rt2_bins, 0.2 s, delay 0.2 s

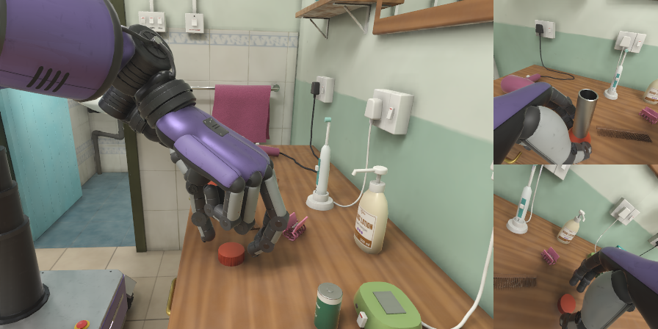R 771 -489 52, 1 0 -100, 93 -38 1, 70, tips 26 33 217, 41 130 219, 11 127 219, -17 71 107, -38 68 97. L 721 -175 32, 39 -54 -74, -82 -57 -1, 49, tips 32 -45 217, 42 -115 219, 11 -125 218, -18 -75 98, -39 -73 89. Camera 745 -990 364, 9 94 -33, 100 -8 3

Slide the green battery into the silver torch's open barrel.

0 141 111 145 129 129 100 157 128 129 128 128 128 128 128 128 128 127 129 130 128 128 128 128 128 128 128 128 128 203 128 128 128 128 128 128 128 128 128 128 128 128 128 128 128
